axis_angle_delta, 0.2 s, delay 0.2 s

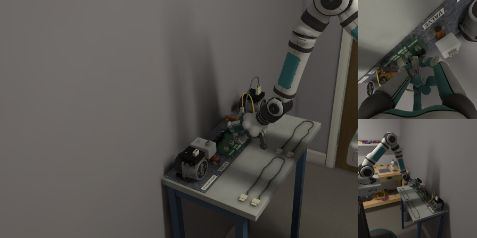R 596 56 100, 65 -4 -76, 75 -6 65, 39, tips 0 28 100, 13 1 143, 16 22 108, -16 22 108, -14 -7 144. Base. Camera -16 1241 1010, 52 -68 -52, -82 -56 -9

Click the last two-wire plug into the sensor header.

position: 4.1 0.2 -2.4; rotation: 0.39 -0.89 0.23 13.7; gripper: 3.9; thumb: 0.0 0.0 0.0; index: -1.3 -0.2 -0.7; middle: 0.0 0.0 0.1; ring: 0.0 0.0 0.1; little: 1.3 0.5 -0.8
base: 0.0 0.0 0.0
